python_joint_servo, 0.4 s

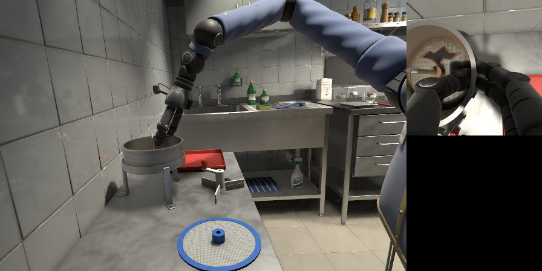R joints 134 33 -126 116 -46 9 -114, 781 -76 967, 37 27 -89, 32 -93 -15, 0, tips 0 -10 175, 15 7 177, -15 9 177. Torso joints 488. Camera 345 583 1147, 39 -89 -22, -92 -39 -5
arm.servo_j([2.347, 0.583, -2.203, 2.029, -0.799, 0.158, -1.981])
arm.gripper.move(0.000)
arm.move_thumb(0.000, -0.010, 0.175)
arm.move_index(0.015, 0.007, 0.177)
arm.move_middle(-0.015, 0.009, 0.177)
torso.move(0.488)

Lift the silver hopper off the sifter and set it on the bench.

arm.servo_j([2.402, 0.583, -2.189, 2.008, -0.819, 0.230, -1.977])
arm.move_thumb(0.000, 0.022, 0.155)
arm.move_index(0.015, -0.019, 0.163)
arm.move_middle(-0.015, -0.017, 0.163)
